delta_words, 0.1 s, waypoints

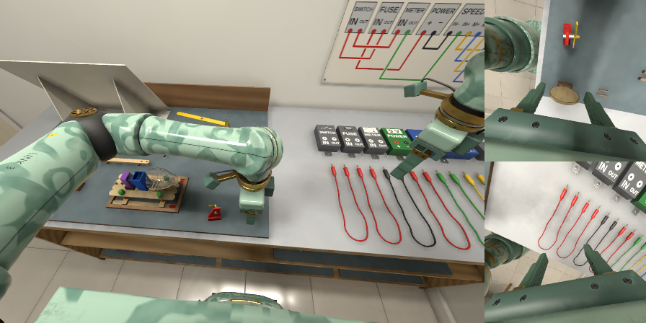R 363 323 249, 1 100 0, 79 0 61, 69. L 22 440 207, 0 100 0, 8 0 100, 75. Base. Camera 514, 0 78 62, 100 0 0

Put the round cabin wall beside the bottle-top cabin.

R right 1 up 1 tipaway 0 L down 16 tipaway 0 B500500500
